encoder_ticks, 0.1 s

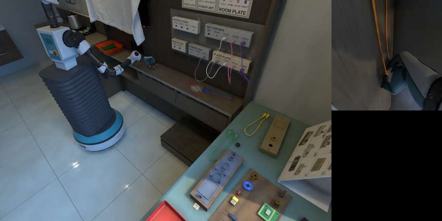R joints 14 25 84 -18 -55 -6, 508 -528 743, -2 -73 -68, 100 0 -4, 5, tips 17 30 106, 19 56 108, 6 43 74, -10 40 66, -22 39 60. Torso joints 268. Base. Camera -829 -1438 1643, 62 39 -68, 47 -88 -7
2206,2335,3004,1838,1428,1974,5,17,30,106,19,56,108,6,43,74,-10,40,66,-22,39,60,268,0,0,2048

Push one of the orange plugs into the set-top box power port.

2204,2334,3001,1838,1428,1974,4,17,29,106,19,55,108,6,43,74,-10,40,66,-21,39,60,268,0,0,2048
